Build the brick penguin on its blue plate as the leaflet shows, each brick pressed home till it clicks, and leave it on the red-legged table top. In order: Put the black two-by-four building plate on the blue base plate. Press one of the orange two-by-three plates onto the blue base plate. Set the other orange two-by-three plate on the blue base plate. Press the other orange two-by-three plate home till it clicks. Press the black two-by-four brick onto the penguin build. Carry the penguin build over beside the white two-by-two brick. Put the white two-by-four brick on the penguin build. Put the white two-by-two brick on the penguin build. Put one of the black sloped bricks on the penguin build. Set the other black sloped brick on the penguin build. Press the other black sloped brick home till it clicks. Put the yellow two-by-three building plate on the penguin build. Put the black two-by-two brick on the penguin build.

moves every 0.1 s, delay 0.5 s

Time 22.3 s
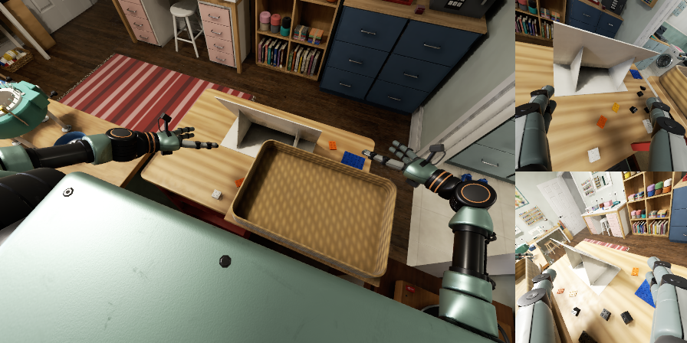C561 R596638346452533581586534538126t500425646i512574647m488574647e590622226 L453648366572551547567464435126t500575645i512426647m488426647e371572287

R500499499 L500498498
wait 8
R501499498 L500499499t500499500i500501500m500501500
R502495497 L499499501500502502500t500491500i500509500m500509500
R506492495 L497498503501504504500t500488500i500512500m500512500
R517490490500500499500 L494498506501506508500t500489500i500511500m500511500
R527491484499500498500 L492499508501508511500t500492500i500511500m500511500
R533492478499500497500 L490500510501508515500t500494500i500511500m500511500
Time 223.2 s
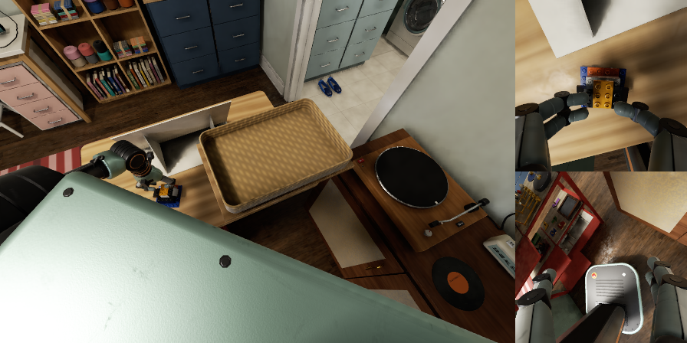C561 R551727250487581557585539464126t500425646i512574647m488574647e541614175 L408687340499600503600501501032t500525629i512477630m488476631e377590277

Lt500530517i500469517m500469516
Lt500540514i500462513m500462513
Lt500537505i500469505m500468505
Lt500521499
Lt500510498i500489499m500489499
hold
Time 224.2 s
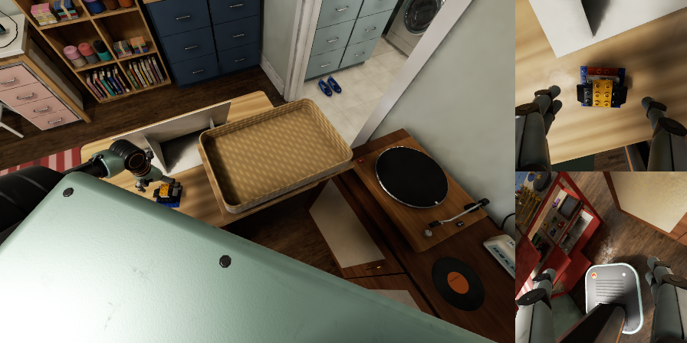C561 R551727250487581557585539464126t500425646i512574647m488574647e541614175 L408687340500600503600500501125t500573646i512431648m488431647e377590277

L513496505515514504500t500488500i500510499m500511499
L517497506522520509500t500491500i500510499m500510499
L520499506523524514500t500494500i500510500m500511500
L519502505519525518500t500495500i500512500m500512500
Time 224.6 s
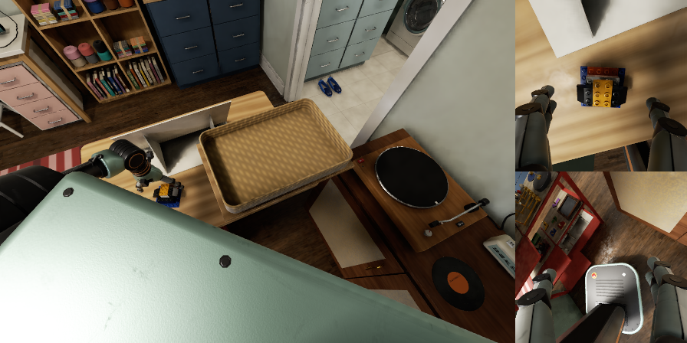C561 R551727250487581557585539464126t500425646i512574647m488574647e541614175 L409687340500600504600500501126t500575645i512426647m488426647e377589276

L521509506512528518500t500495500i500512500m500511500
L526514508505532516500t500494500i500504500m500505500
L536516510502533508500t500492500i500504500m500504500
L543515512501531499500t500496500i500501500m500501500
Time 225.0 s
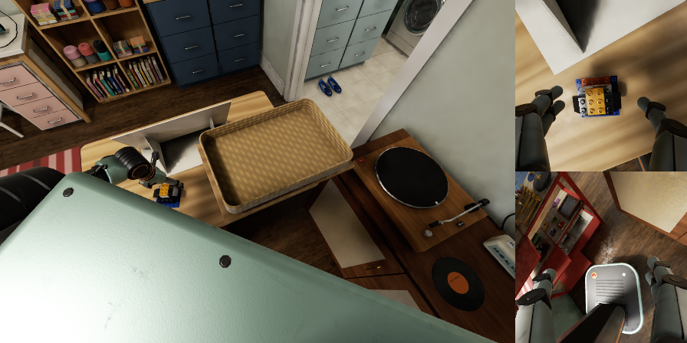C561 R551727249487581557585539464126t500425646i512574647m488574647e541614175 L414686343495596527597511479102t500560646i512441647m488442646e378593267

L541511511502526489500t500501500i500505500m500505500
L536506510503521480500t500500499i500502500m500501500
L529503509504517477500t500499500i500501500m500501500
L523501508505512479500t500493500i500504500m500503500
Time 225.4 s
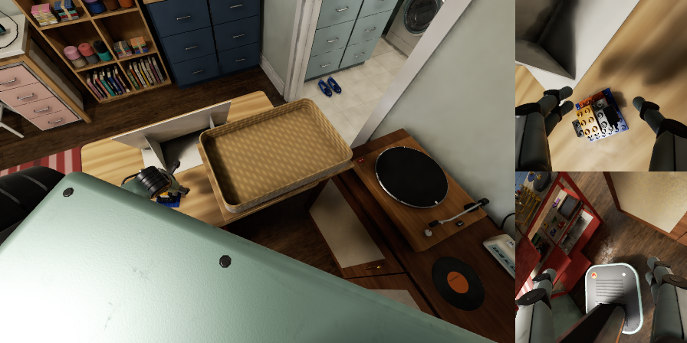C561 R551727250487581557585539464126t500425646i512574647m488574647e541614176 L423690347490589545575536445084t500553646i512452647m488452647e394610257

L520500507505510480500t500499500i500500499m500499500
L518500506505508482500t500498500i500499500
L518500507505507483500
L521500507506507483500
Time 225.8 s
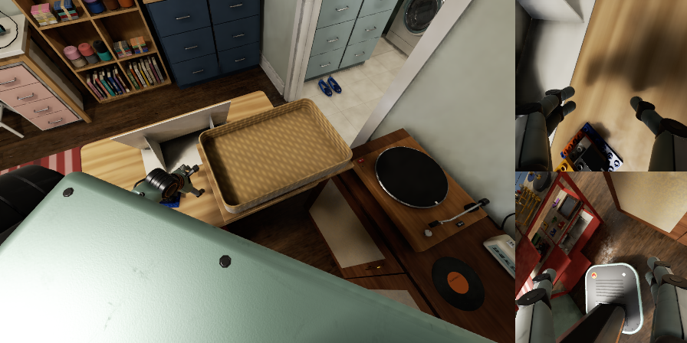C561 R551727250487581557585539464126t500425646i512574647m488574647e540614175 L441695350523586546557526422079t500551645i512455647m488455647e395612259

L522499507506507482500
L524499508506506482500
L526498509507505483500
L524498508506504486500
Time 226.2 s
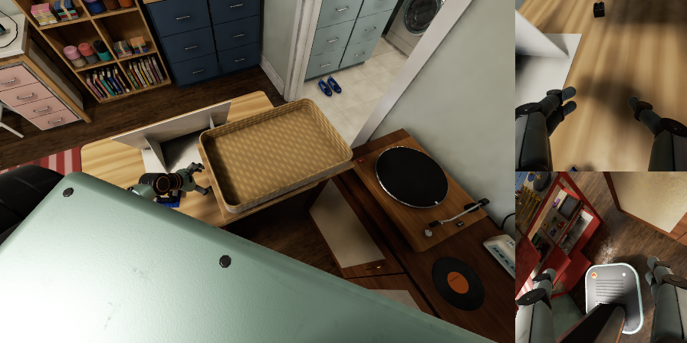C561 R551727250487581557585539464126t500425646i512574647m488574647e541614175 L450695353551573546552517416076t500548646i512455646m488455647e397614262

L515498505503502493500
L508498502501501497500
hold
hold
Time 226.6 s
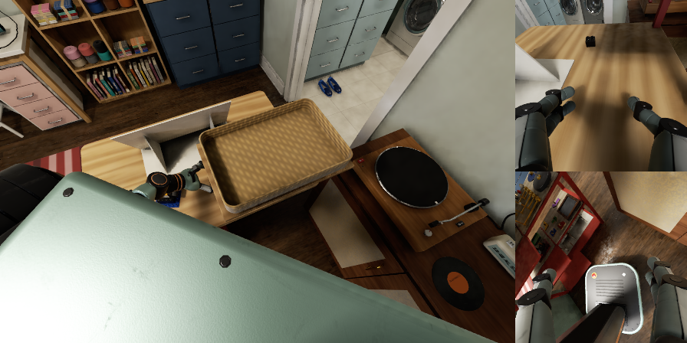C561 R551727250487581557585539464126t500425646i512574647m488574647e541614175 L460695357571553546548511413076t500547646i512455647m488455647e406620266

hold
hold
R500502500 L501499500
R500505500e500506500 Le496504497
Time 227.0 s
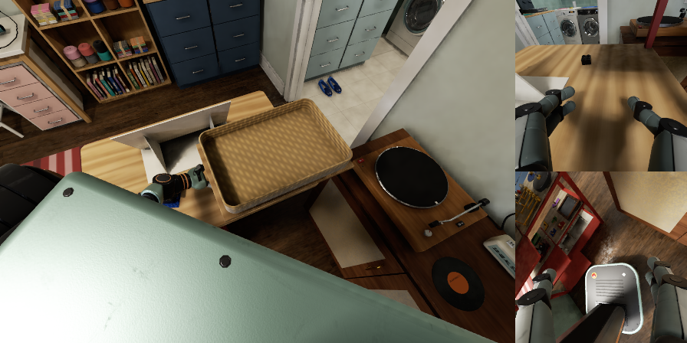C561 R551727250487581557585539464126t500425646i512574647m488574647e540614175 L465694358577544546547510412076t500547646i512455647m488455647e409621268

R501508500e500509499 Le493506496
R500510499e500511499 Le491508495
R500512499e500513500 Le490508495
R500515499e500516500 L500498500e489509495
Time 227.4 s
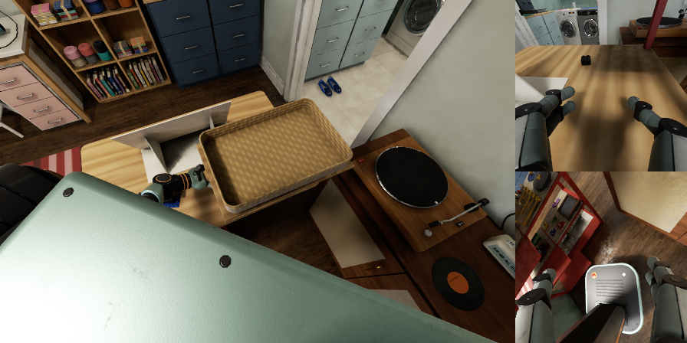C561 R551727250487581557585539464126t500425646i512574647m488574647e541615175 L465694358577544546547510412076t500547646i512455647m488455647e409621269

R501517500e500517500 Le488510495
R501519500e500519500 L500499500e487511496
R501520500e500520500 Le486511496
R500520499e500521500 Le486511497
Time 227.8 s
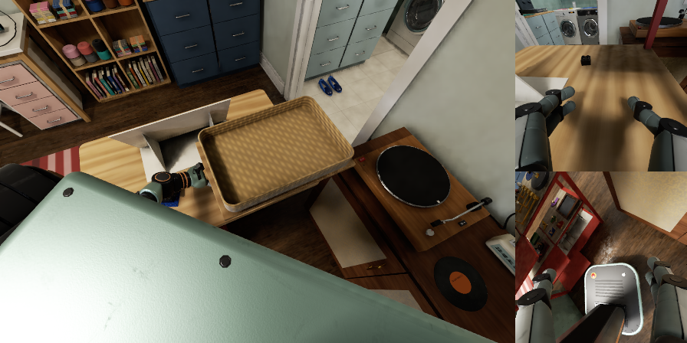C561 R551727250487581557585539464126t500425646i512574647m488574647e540615175 L465690358577544546547510412076t500547646i512455647m488455647e406621267

R500522500e500521500 Le485511498
R500523500e500523501 Le484510499
R500522500e500522500 Le484510500
R500521499e500522500 Le484509501
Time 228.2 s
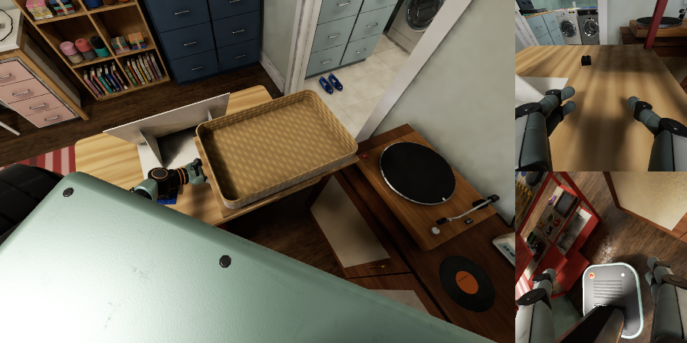C561 R551727250487581557585539464126t500425646i512574647m488574647e541616175 L465682358577544546547510412076t500547646i512455647m488455647e401617265

R500521499e500521499 Le484508502
R501520500e500521499 Le484507503
R501519500e500520499 Le485506504
R501516500e500517499 Le487504504
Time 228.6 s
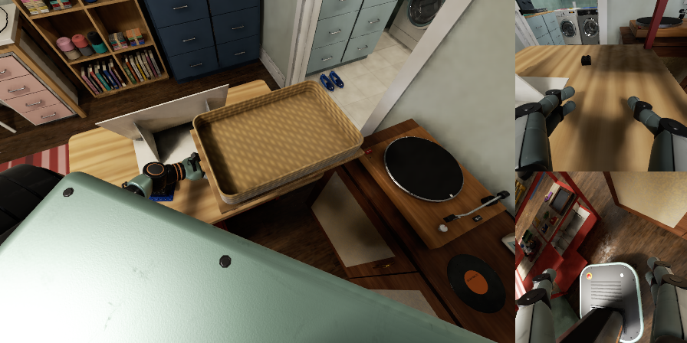C561 R551728250487581557585539464126t500425646i512574647m488574647e541616176 L465673358577544546547510412076t500547646i512455647m488455647e394613265

R500514499e500515499 L501500500e489503504
R500512499e500512500 Le491502504
R500510500e500510500 Le493502503
R501507500e500507501
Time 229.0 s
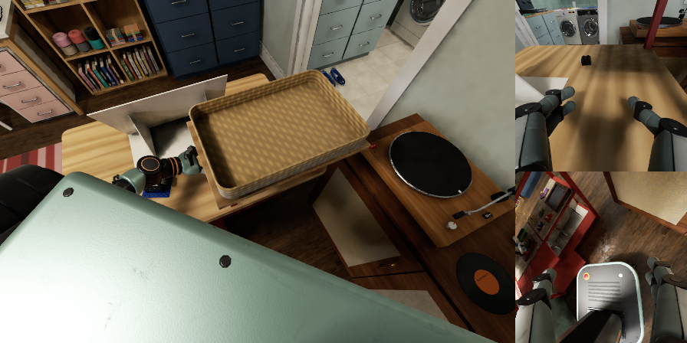C561 R551728250487581557585539464126t500425646i512574647m488574647e541615175 L465664359577544546547510412076t500547646i512455647m488455647e388606267

R501504500e500505500 L501500499
hold
hold
hold
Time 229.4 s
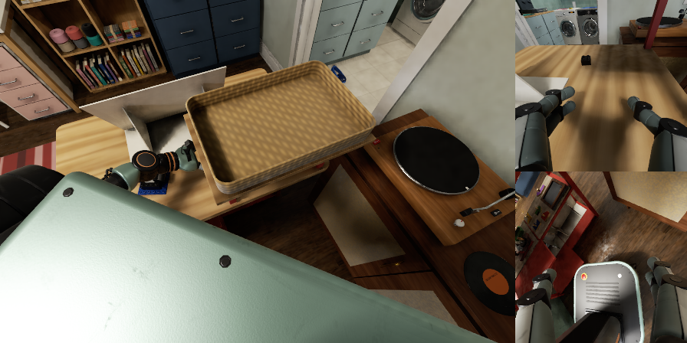C561 R551727249487581557585539464126t500425646i512574647m488574647e541615175 L465658359577544546547510412076t500547646i512455647m488455647e384601269

hold
L505501500500499500500
L510502501499497499500
L521503504497494498500
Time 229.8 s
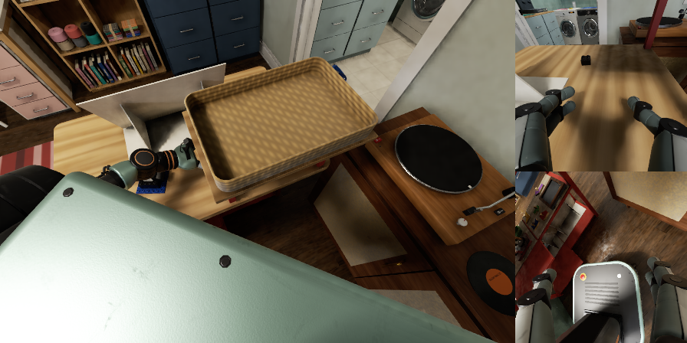C561 R551727249487581557585539464126t500425646i512574647m488574647e541614175 L465657358577544546547510412076t500547646i512455647m488455647e383600269

L530505507496491498500
L537505514496489498500
L539505521498487498500
L538502531502487500500
L535497543508490505500
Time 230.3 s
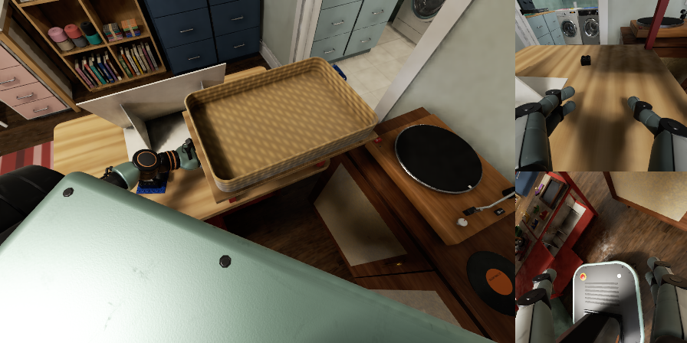C561 R551727249487581557585539464126t500425646i512574647m488574647e541614175 L468657359576543548549508413076t500547646i512455647m488455647e388605267

L530491552513493510500
L524487556516496514500
L519485553515499515500
L513485544512500512500
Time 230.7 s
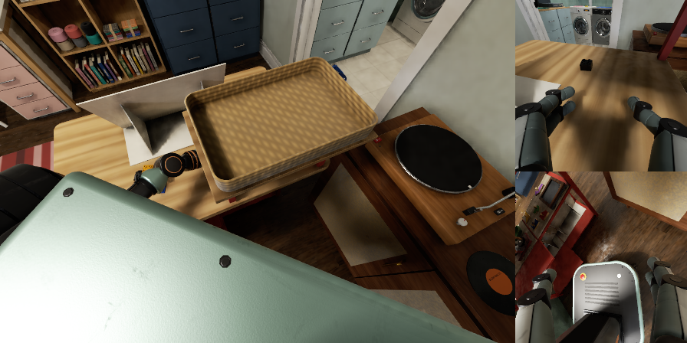C561 R551727250487581557585539464126t500425646i512574647m488574647e541614175 L483660366569543558563503423076t500547646i512455647m488455647e411622263

L508489530508500509500
L504493516505500505500
L501496507
hold
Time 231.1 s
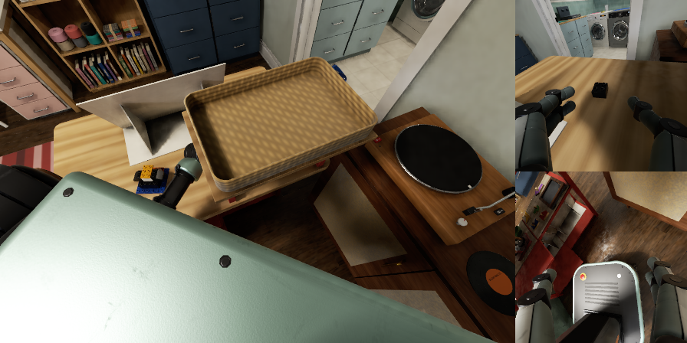C561 R551727249487581557585539464126t500425646i512574647m488574647e540614175 L495656388558539572567526431076t500547646i512455647m488455647e432629275

hold
hold
R500500500
hold
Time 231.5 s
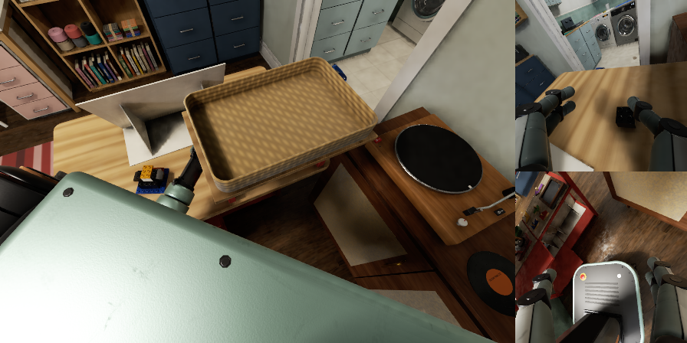C561 R551727249487581557585539464126t500425646i512574647m488574647e540614175 L498652399554537575564541434076t500547646i512455647m488455647e437628281

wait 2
L498502500
L496506502
L494512506
L493515507
L495512505
L498507501
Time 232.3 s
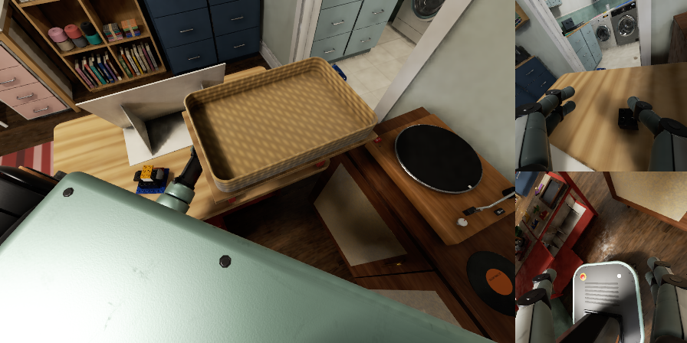C561 R551727249487581557585539464126t500425646i512574647m488574647e540614175 L498652400554537575564541434076t500547646i512455647m488455647e437628282

hold
hold
hold
hold
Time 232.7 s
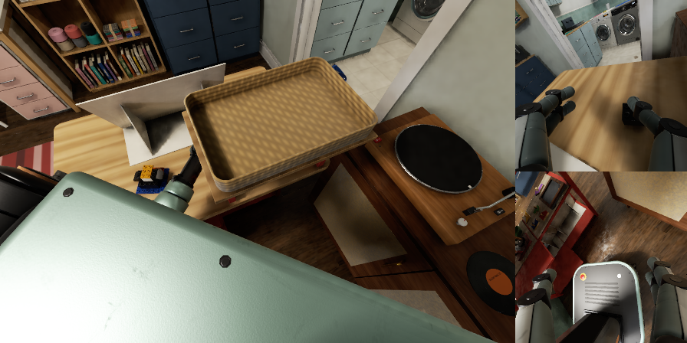C561 R551727249487581557585539464126t500425646i512574647m488574647e540614175 L496657402554537575564541434076t500547646i512455647m488455647e437628284

L500500499
L500501499
hold
hold
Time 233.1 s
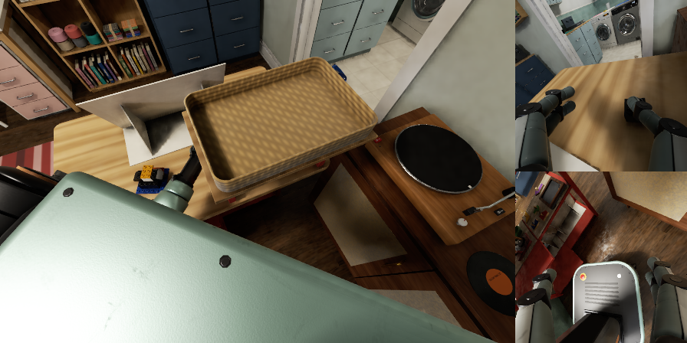C561 R551727249487581557585539464126t500425646i512574647m488574647e540614175 L496658402554537575564541434075t500547646i512455647m488455647e437628284

hold
L499501497500502501500
L498501494500503501500
L496501487499506502500
L493502479498509502500
L492502475498511502500t500502499
L491502474498512502500t500503499
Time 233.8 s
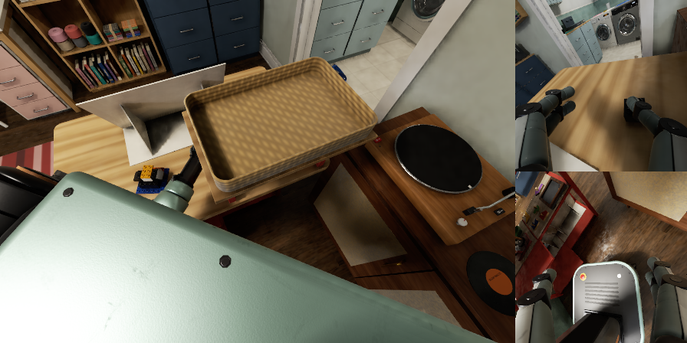C561 R551727250487581557585539464126t500425646i512574647m488574647e540614175 L496659402554537575564540434074t500546646i512455647m488455647e436628284

L491501474499513503500
L490501475499513503500t500504500
L490501475498513503500
L489502475498513503500t500505501
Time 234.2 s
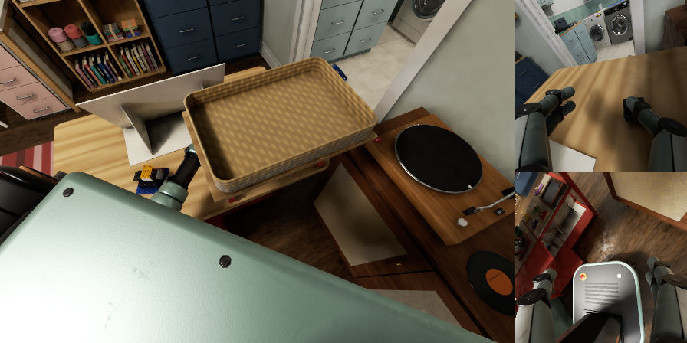C561 R551727250487581557585539464126t500425646i512574647m488574647e540614175 L494659396561539569557540428073t500545646i512455647m488455647e430627281

L489502475499513503500
L488502476499513503500
L487502477499514504500t500505500
L486503477499514504500
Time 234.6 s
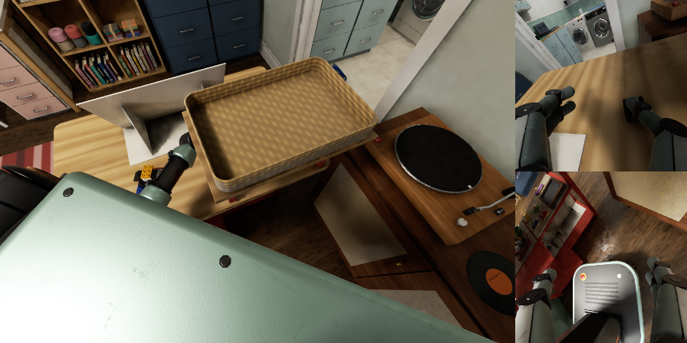C561 R551727250487581557585539464126t500425646i512574647m488574647e540614175 L490659386570543557542540418073t500545645i512455647m488455647e419625279

L485503477499514504500t500506500
L485503477499513504500
L485503478500513504500t500507500
L484503478500513504500
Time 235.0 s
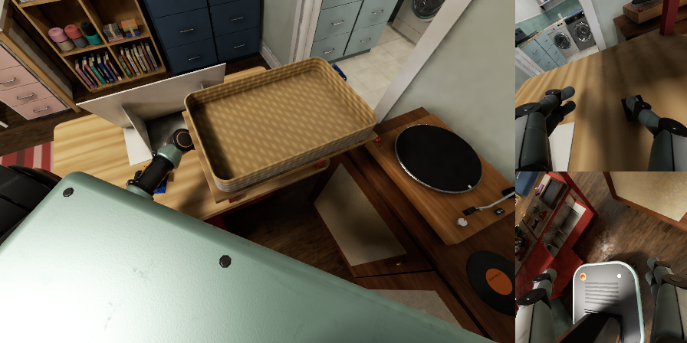C561 R551727250487581557585539464126t500425646i512574647m488574647e540614175 L486659376578546543526539411074t500545646i512455647m488455647e410621278

L483503479500513504500t500507500
L482503479500514504500
L482503480500513503500
L482503481501513503500
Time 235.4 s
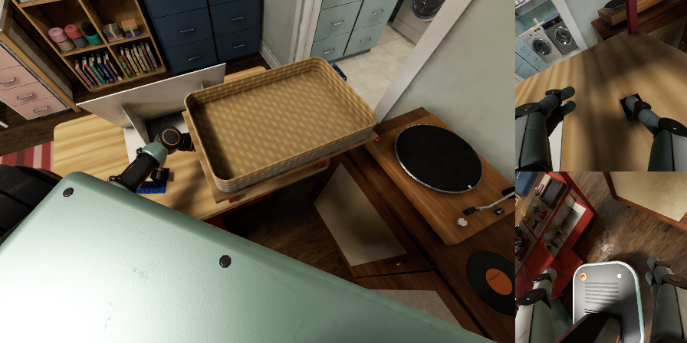C561 R551727250487581557585539464126t500425646i512574647m488574647e541614175 L481659366582550527507538408073t500545645i512455647m488455647e401615279

L481504481501513504500
L480504482501513504500
L478504482501513504500
L478504482501513504500t500509500
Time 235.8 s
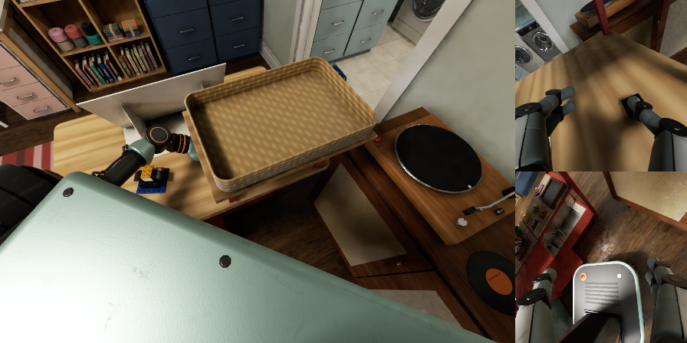C561 R551727250487581557585539464126t500425646i512574647m488574647e541614175 L474659357583554511488536408076t500547646i512455647m488455647e394609280

L478504482502513504500
L477504482502513504500
L476504483502513504500t500510500
L476504484502513503500t500511500
